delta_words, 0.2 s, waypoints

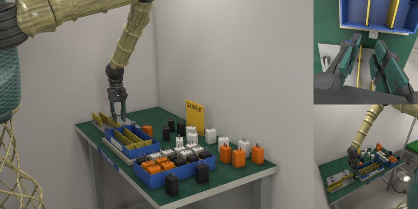R -214 579 1709, 0 100 0, -95 0 -31, 28. Base. Camera 674, -2 29 96, 100 5 0

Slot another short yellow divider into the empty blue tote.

R left 14 down 5 away 40 ccw 9
